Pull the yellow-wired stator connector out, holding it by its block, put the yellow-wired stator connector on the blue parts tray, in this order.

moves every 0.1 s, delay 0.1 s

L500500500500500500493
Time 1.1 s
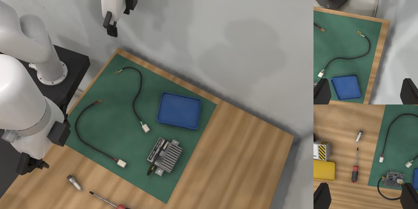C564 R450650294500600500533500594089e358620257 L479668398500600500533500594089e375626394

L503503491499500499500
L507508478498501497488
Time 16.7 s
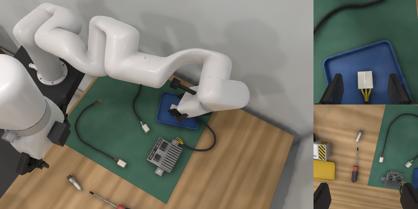C564 R450650294500600500533500594089e358620257 L529719354451583527548500588060e467675375

L481456508e471450489
L475456510e463452485
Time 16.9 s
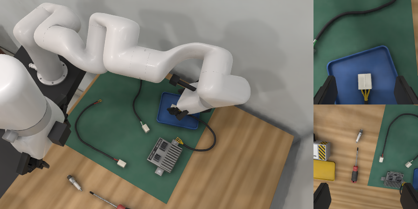C564 R451650295500600500533500594089e358620257 L528713356451583527547500588084e465669375

L474462510e465464486
L479466514
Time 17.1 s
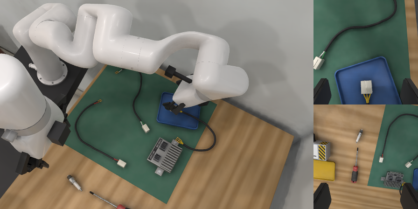C564 R450650294500600500533500594089e358620257 L523704357451583527548500588089e458659371

L486477509
L492490502
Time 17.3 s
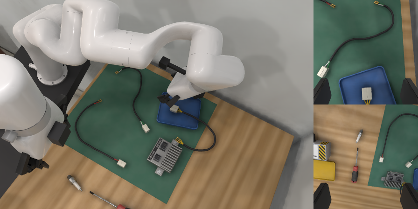C564 R450650295500600500533500594089e359620257 L518697360451583526548500588089e452653369

hold
hold
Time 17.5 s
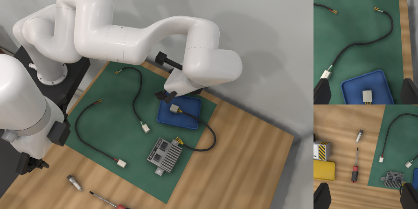C564 R450650295500600500533500594089e358620257 L516694360451583527548500588089e450651369

hold
hold
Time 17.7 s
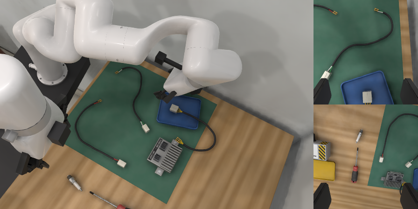C564 R450650295500600500533500594089e358620257 L516694360451583527548500588089e450651369

hold
hold
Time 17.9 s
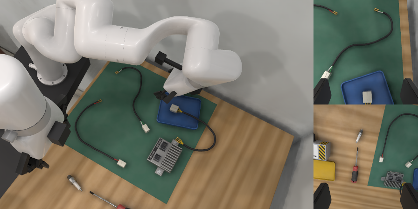C564 R450650295500600500533500594089e358620257 L516694360451583527548500588089e450651369

hold
hold
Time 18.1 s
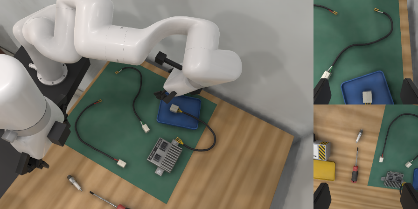C564 R450650295500600500533500594089e358620257 L516694360451583527548500588089e450651369

hold
hold
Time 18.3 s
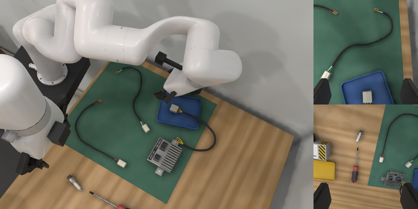C564 R450650295500600500533500594089e358620257 L516694360451583527548500588089e450651369

done
